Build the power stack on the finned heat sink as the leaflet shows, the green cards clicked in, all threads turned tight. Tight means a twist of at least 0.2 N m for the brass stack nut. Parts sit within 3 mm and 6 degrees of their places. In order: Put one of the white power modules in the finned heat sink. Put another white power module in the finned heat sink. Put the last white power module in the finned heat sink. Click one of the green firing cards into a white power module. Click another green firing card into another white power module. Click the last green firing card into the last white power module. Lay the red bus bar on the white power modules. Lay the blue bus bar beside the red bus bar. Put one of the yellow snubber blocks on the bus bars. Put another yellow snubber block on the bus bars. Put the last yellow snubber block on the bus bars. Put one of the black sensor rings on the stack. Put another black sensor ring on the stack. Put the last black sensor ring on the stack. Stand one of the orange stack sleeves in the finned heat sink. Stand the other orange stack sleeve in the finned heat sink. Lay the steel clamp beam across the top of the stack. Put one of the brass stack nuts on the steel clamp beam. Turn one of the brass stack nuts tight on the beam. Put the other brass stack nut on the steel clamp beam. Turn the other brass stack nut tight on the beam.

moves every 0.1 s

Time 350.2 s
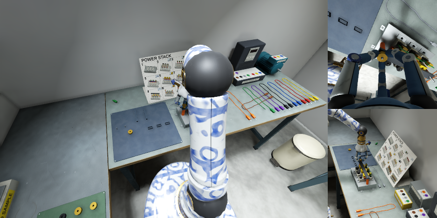C549 R530646377501600499598499520019t500483646i515508646m484508646e523545305

R501500500500560500500
R500500500500560500500
R500500499500560500500i486495494m515492492
R500500499500560500500
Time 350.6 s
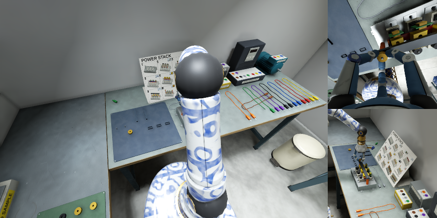C549 R530646377500600500579500439019t500483646i515508646m483509646e518546305

R500500499499560500500e483504502
R500500500499560500500
R500500500500556499500
R500500500500536499500
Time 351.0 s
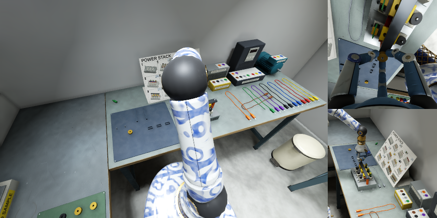C549 R530646377501600500511500401019t500483646i515508647m484509646e512548306

R499500500500515500500
hold
hold
R499500500500497500500t500508497i488496495m511492495
